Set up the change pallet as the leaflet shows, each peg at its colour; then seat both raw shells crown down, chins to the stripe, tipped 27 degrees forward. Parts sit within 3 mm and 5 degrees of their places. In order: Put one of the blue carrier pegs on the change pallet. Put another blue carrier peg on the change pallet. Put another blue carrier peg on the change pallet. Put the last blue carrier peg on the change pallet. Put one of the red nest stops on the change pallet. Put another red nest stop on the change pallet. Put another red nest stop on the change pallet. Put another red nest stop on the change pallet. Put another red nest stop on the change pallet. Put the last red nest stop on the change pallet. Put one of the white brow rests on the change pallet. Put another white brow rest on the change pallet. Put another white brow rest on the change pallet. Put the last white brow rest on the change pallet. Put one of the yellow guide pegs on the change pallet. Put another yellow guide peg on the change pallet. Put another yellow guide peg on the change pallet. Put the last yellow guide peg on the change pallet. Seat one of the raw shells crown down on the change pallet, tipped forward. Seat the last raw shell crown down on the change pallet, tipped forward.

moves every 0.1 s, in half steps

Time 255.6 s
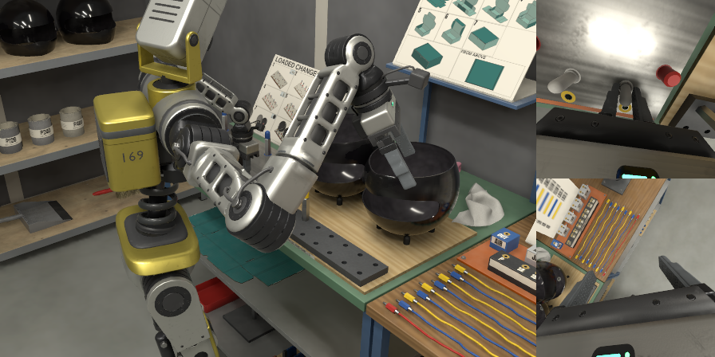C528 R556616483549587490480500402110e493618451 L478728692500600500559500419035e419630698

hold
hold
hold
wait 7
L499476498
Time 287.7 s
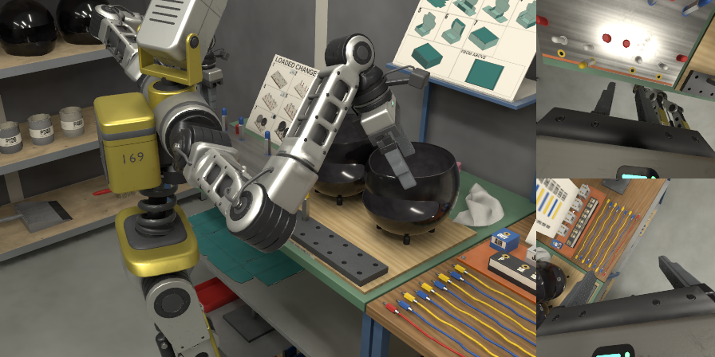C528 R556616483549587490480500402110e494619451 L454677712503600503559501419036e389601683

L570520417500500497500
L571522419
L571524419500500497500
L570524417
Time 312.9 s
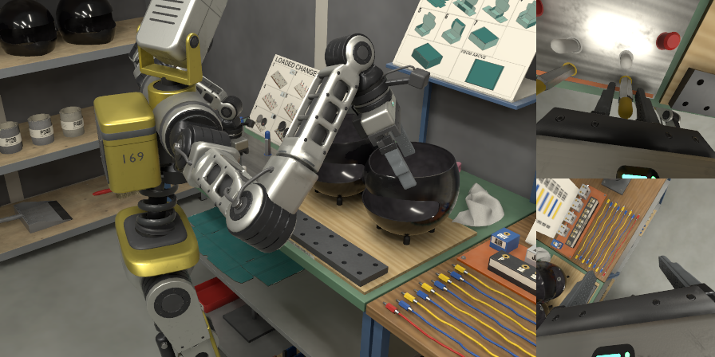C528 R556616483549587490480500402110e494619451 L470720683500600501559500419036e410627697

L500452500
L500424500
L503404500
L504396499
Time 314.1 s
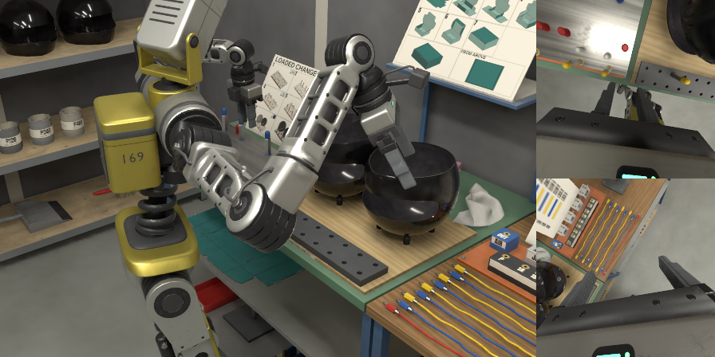C528 R556616483549587490480500402110e494619451 L485675672507600506559501419036e415626698

L573530425507500489500
L570536427507500489500
L566542425507500489500
L564544427509500488500
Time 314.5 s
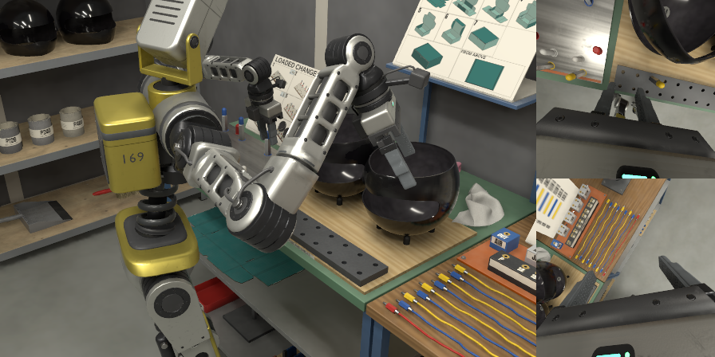C528 R556616483549587490480500402110e494619451 L500683656514598511559501419036e439639697

L563544425509500488500
L558548429509500488500
L553552435509500488500
L537552456505500491500
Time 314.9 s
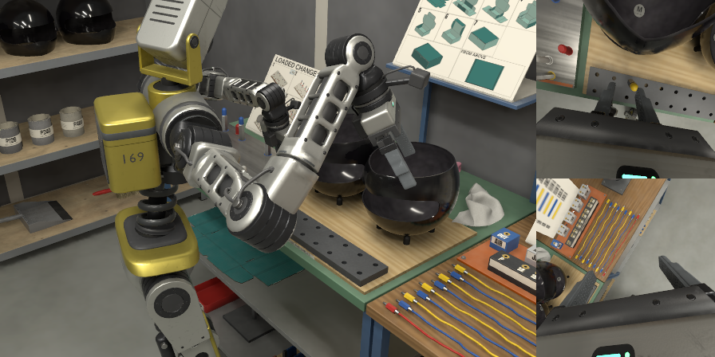C528 R556616483549587490480500402110e494619451 L513693641522596518559501419036e458651689

L520544477502502493500
L508526494
hold
L500500500
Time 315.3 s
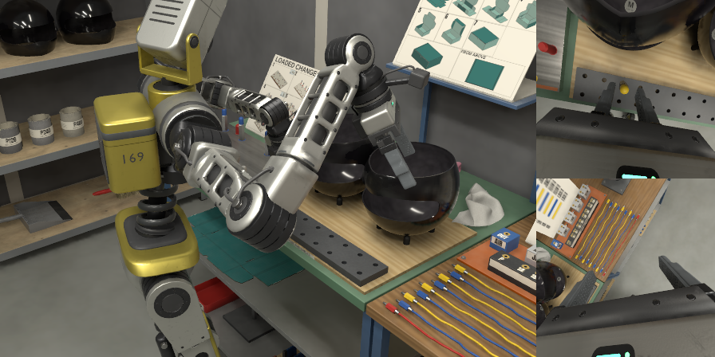C528 R556616483549587490480500402110e494619451 L515699638525595519559500419036e460655686

hold
hold
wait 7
L501528502
L501556504
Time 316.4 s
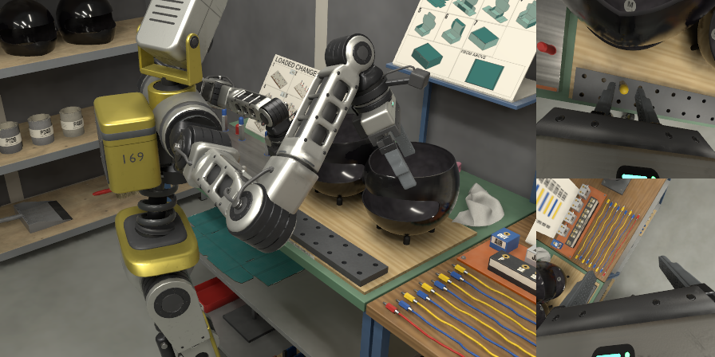C528 R556616483549587490480500402110e494619451 L515701638525595519559500419036e459655686

L500572503e488520494
L500572503e489520493
L500558500e492518493
L500536500500500500500
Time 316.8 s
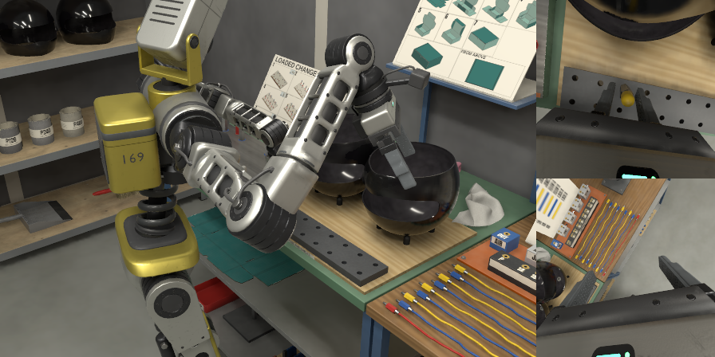C528 R556616483549587490480500402110e494619451 L515715638525595519559501419036e457660685

L500516500
hold
hold
hold
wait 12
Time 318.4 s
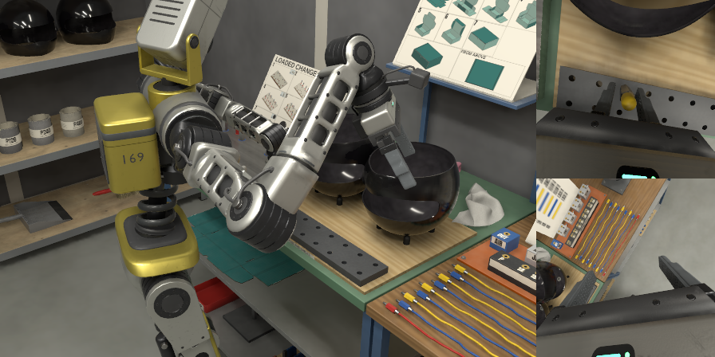C528 R556616483549587490480500402110e494619451 L515717638525595519559501419036e457660684

L500500500500500500464
hold
hold
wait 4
L500496500
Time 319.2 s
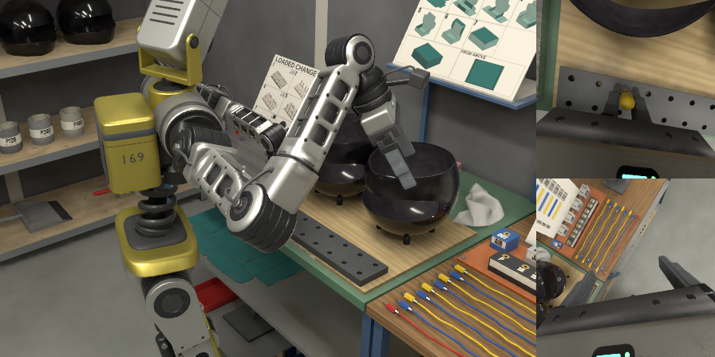C528 R556616483549587490480500402110e494619451 L515717638525595519559500419019e457660684

L500474500
L498446501
L489424511498500504500
L476412524495500507500
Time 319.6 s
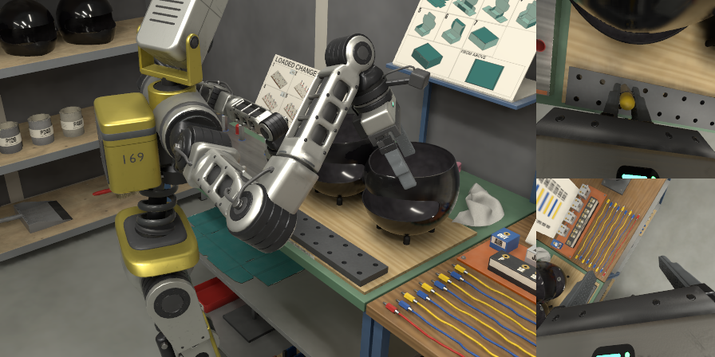C528 R556616483549587490480500402110e494619451 L514708639524595518559501419019e457657686

L462412542492500509500
L449420555491500512500
L441428564493500513500e426434542
L437436569493500511500
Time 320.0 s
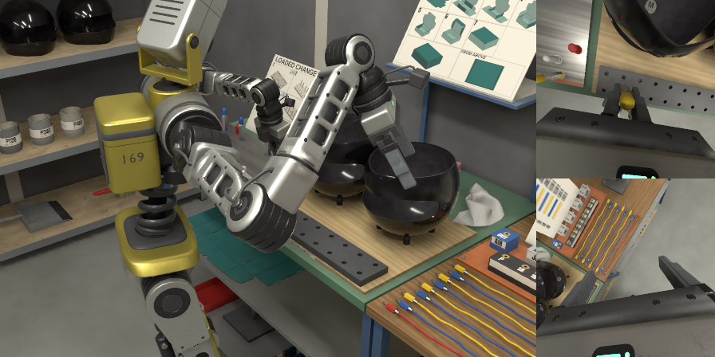C528 R556616483549587490480500402110e494619451 L506692648518597513558500419019e445645695

L434446575493500511500
L432454579493498511500
L430460580493498508500
L429466581495500507500
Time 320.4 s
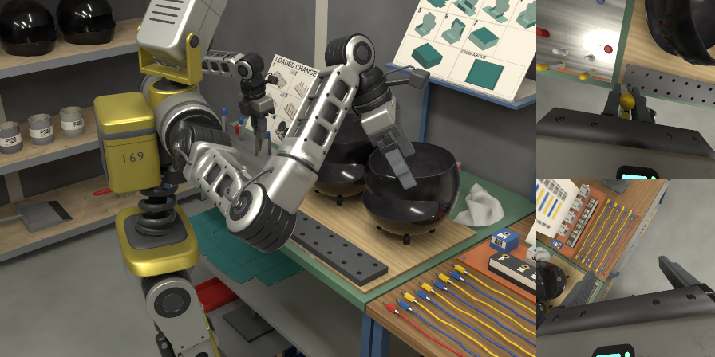C528 R556616483549587490480500402110e494619451 L490680666510599508559500419019e422630699

L429472584498500507500
L430476586497500505500
L427482585498500504500e405440460
L425488586498500504500e417450456
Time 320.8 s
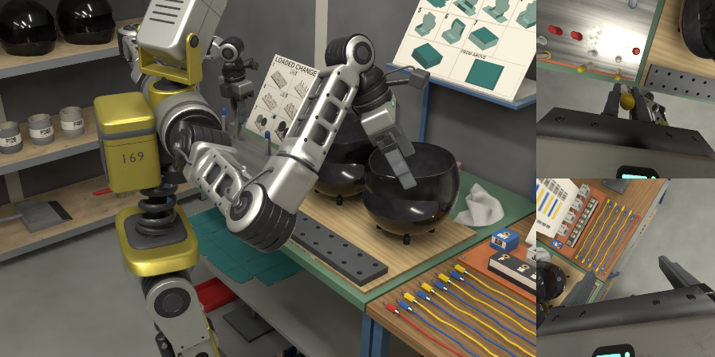C528 R556616483549587490480500402110e494619451 L475675685507600505559500419019e400616693

L428492587e430458456
L428498587e445466459
L427502588e452474461
L427508588503500500500e461482467
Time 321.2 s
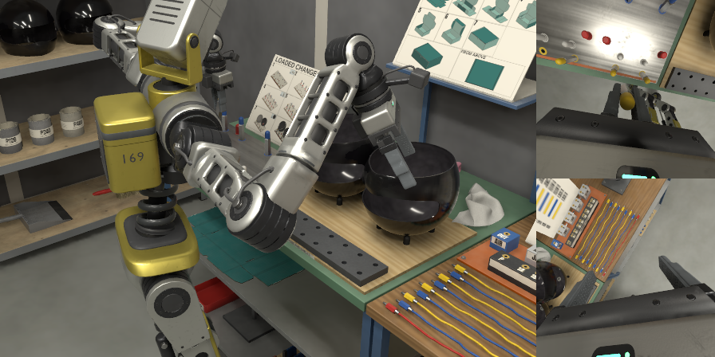C528 R556616483549587490480500402110e494619451 L459674703506600504559500419019e387608684

L428514587503500498500
L430518586503500498500
L430522586505500496500
L433526586505500496500
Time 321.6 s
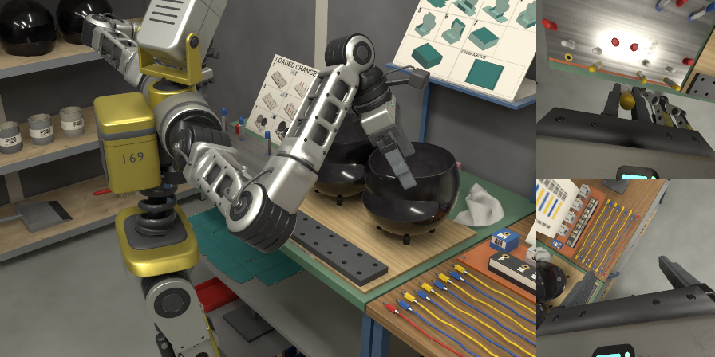C528 R556616483549587490480500402110e494619451 L444678722508599506559500419019e382607679

L434532585506500495500
L436540583507500492500
L436546581507500492500
L439550578508500491500
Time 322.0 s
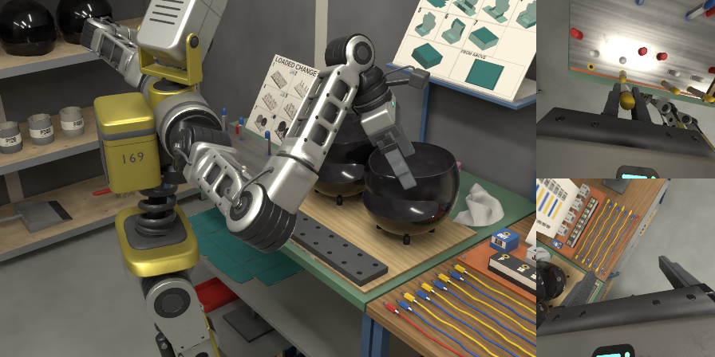C528 R556616483549587490480500402110e494619451 L430686740513599510559500419019e382610680

L444558574508500491500
L447566572510500490500
L454576564510500490500
L459580555509500488500
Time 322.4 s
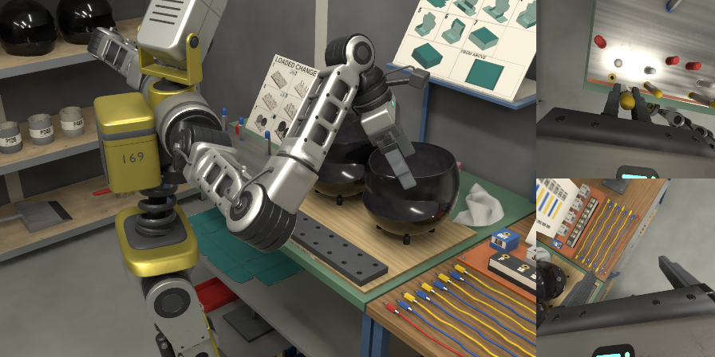C528 R556616483549587490480500402110e494619451 L418701755521597515559500419019e385618684

L474570538507500492500
L489554521505500496500
L499530508
L500510503502500499500
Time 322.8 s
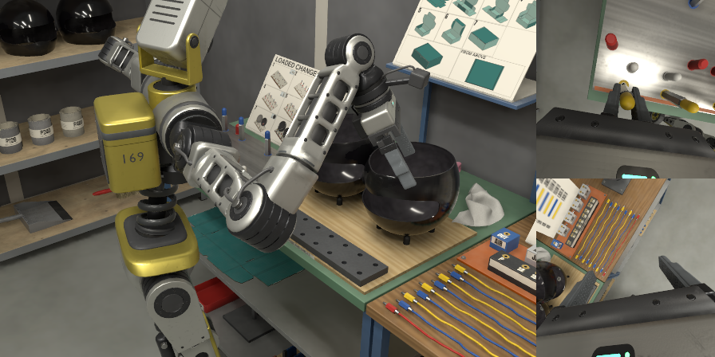C528 R556616483549587490480500402110e494619451 L414712761525595519559501419019e391625688

hold
hold
hold
hold
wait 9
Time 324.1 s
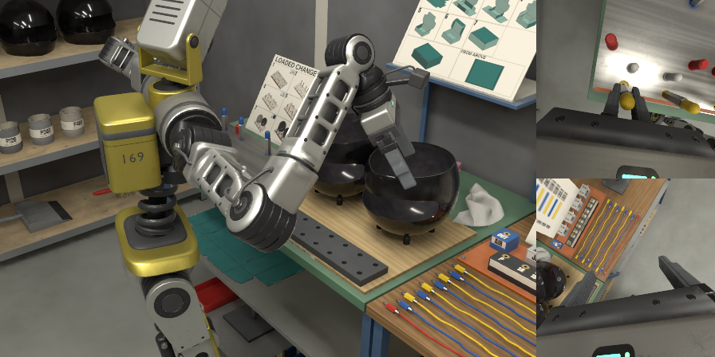C528 R556616483549587490480500402110e494619451 L415712761525595519559501419019e391625688

L503508500
L506518501
L505522503
L501522502
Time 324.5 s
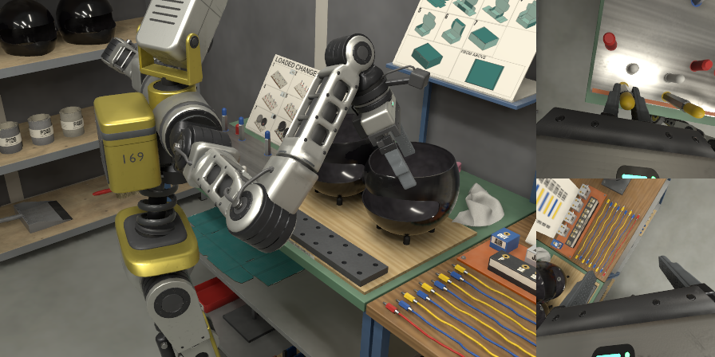C528 R556616483549587490480500402110e494619451 L415715761525595519559501419019e393626689

L500524500
L500526500
L500516500
hold
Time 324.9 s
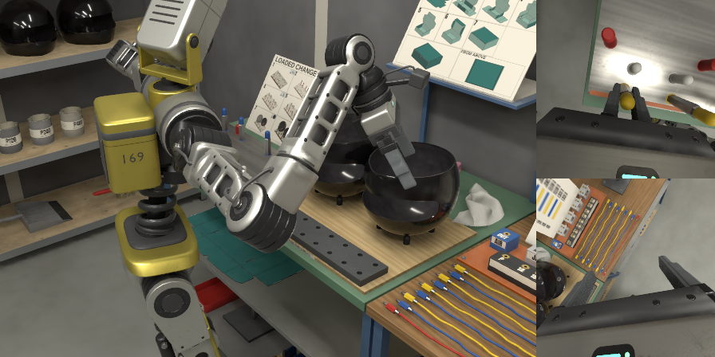C528 R556616483549587490480500402110e494619451 L415720761525595519559501419019e395628691

L500504500
hold
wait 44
L500504500500500500515
L500504500500500500511
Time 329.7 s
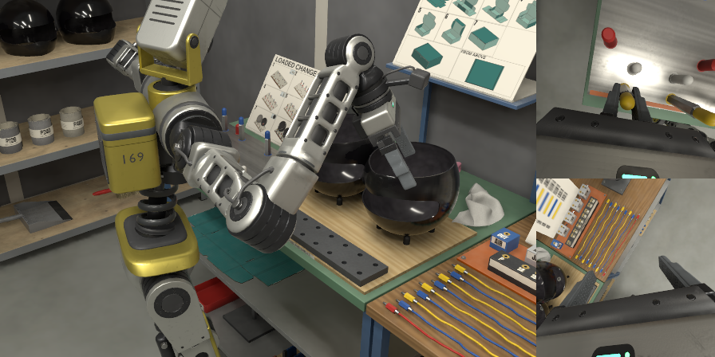C528 R556616483549587490480500402110e494619451 L415720761525595519559500419033e395628691

hold
hold
hold
hold
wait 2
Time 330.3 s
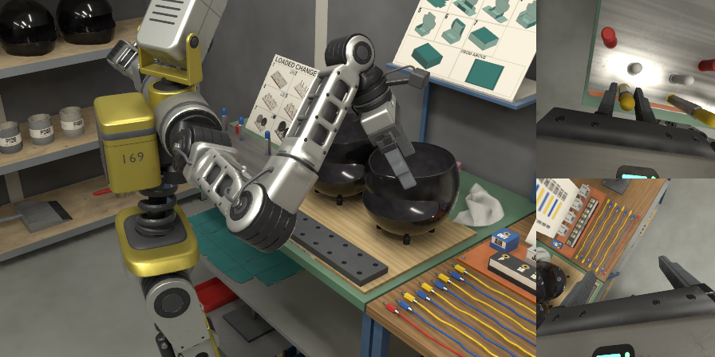C528 R556616483549587490480500402110e494619451 L415720761525595519559500419030e395628691

L502478499
L502452499
L500422500
L505400503500502500500
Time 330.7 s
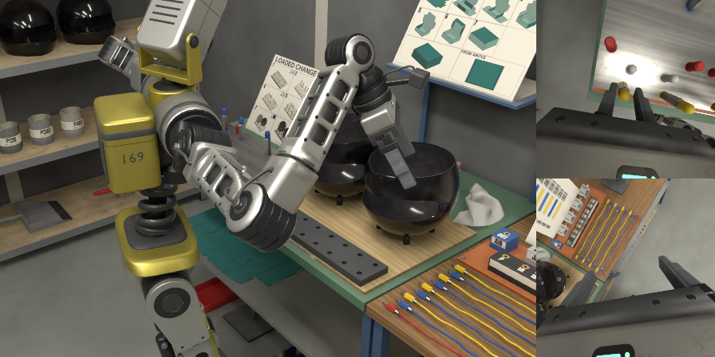C528 R556616483549587490480500402110e494619451 L416708761525595519559501419030e390624688

L511390504501504502500
L520392502501504502500
L531396501501504504500
L542400498501506504500
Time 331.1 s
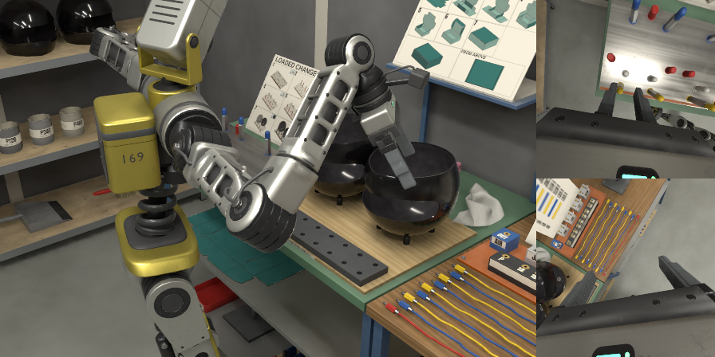C528 R556616483549587490480500402110e494619451 L421685762523595519556503417030e386617684

L558412490504510505500
L573424483505512506500
L587440475503512508500e512496509
L594454467503512508500
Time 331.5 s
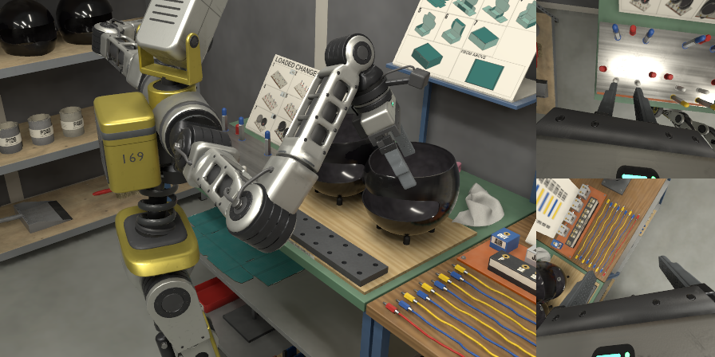C528 R556616483549587490480500402110e494619451 L436669757520596521549509413030e387613685

L597466462505514506500
L596476458505514506500
L597482455503512508500
L597486452503512508500
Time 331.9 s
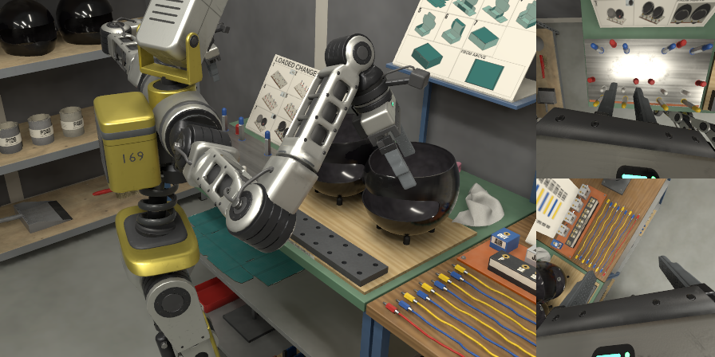C528 R556616483549587490480500402110e494619451 L457664748516596522540514409030e392614688

L597488449503514508500
L596490448504512505500
L595494446504512505500
L595494446503512508500
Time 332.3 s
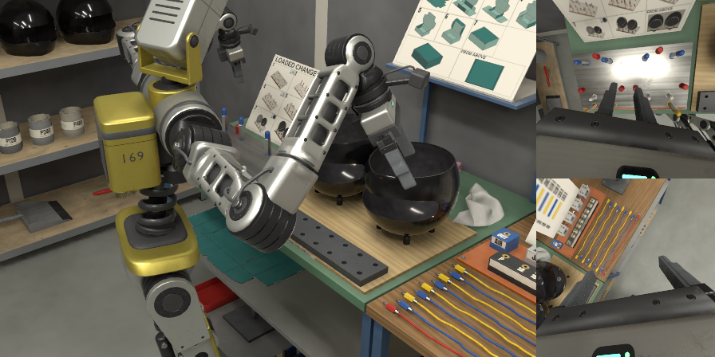C528 R556616483549587490480500402110e494619451 L477662736514596524531519407030e402618694

L595496446503512508500
L595496446505512506500
L595496446504512505500
L595498446502512506500
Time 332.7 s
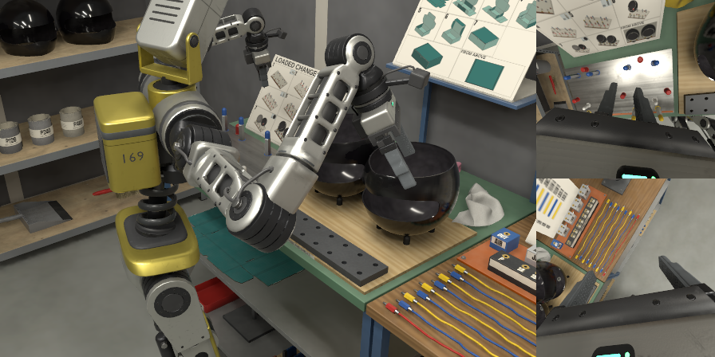C528 R556616483549587490480500402110e494619451 L498661725512596525521523405030e420626699

L594500444503510508500
L594498444505510506500
L595500446504512505500
L595502446504512505500
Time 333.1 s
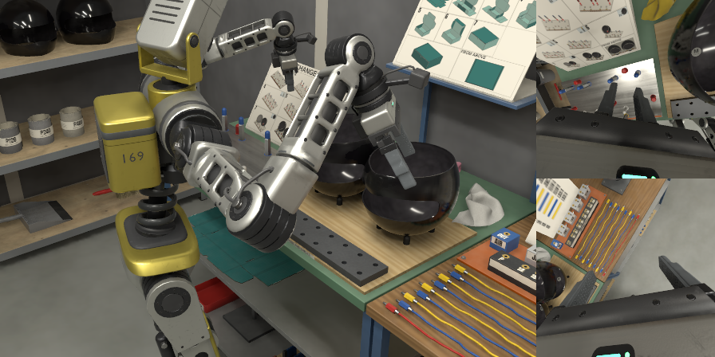C528 R556616483549587490480500402110e494619451 L518661713509596527512526404030e442632698

L596504448505512506500e598502476
L596504448505512506500
L596506450504512505500
L595510453502512506500
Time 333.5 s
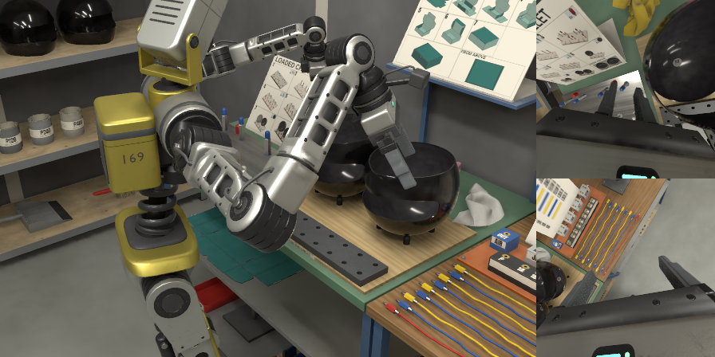C528 R556616483549587490480500402110e494619451 L538662702507595529503529404030e463632691

L596520460505512506500
L589530468504512505500
L563538483502510503500
L536536500
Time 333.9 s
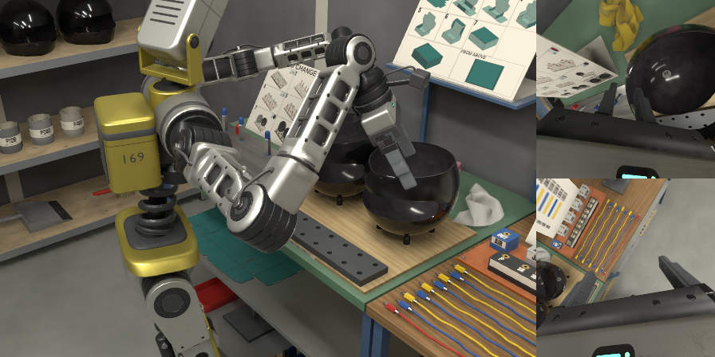C528 R556616483549587490480500402110e494619451 L554668696505595531495531405030e480632680

L514524505
L505510503
hold
L500500500
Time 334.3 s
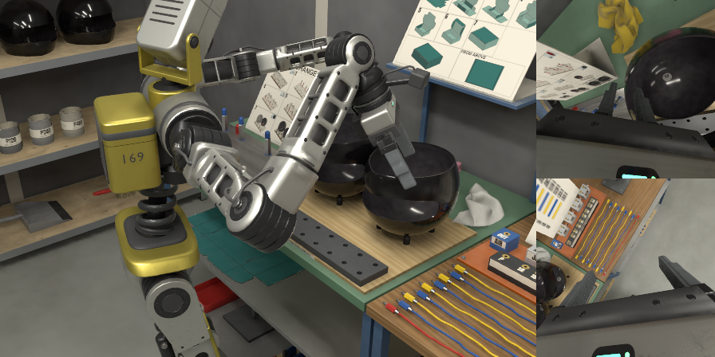C528 R556616483549587490480500402110e494619451 L556671697506595531494531405030e481632678

hold
hold
hold
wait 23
L502524509
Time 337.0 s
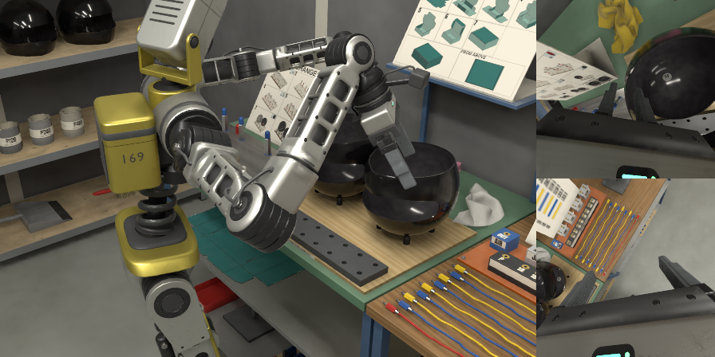C528 R556616483549587490480500402110e494619451 L556671697506595531494531405030e481633679

L502548516501502502500
L504566522
L506568523500502500500
L505558519
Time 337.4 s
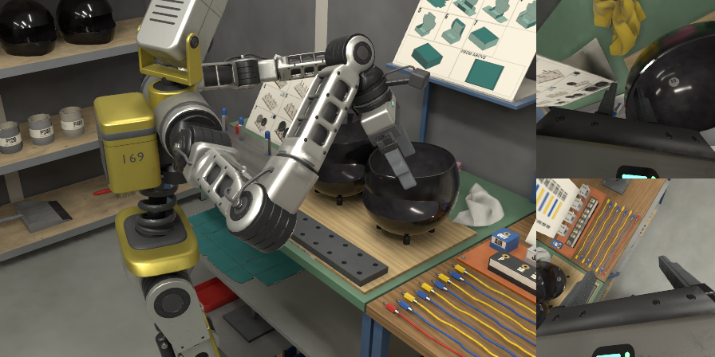C528 R556616483549587490480500402110e494619451 L556685701506595531493531405030e482637677

L503540513
L499520506
hold
L500500500
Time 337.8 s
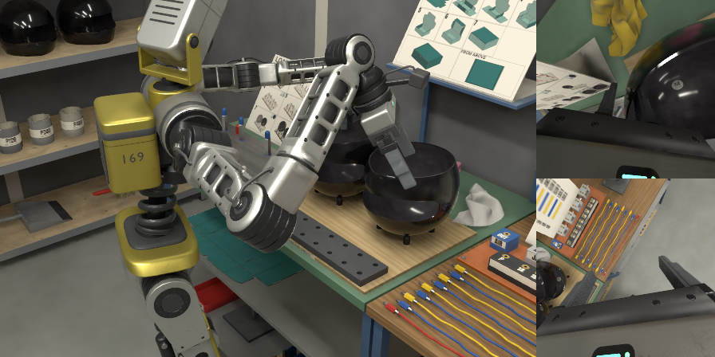C528 R556616483549587490480500402110e494619451 L557689702506595531493531405030e482639677

hold
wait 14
L500500500500500500470
hold
hold
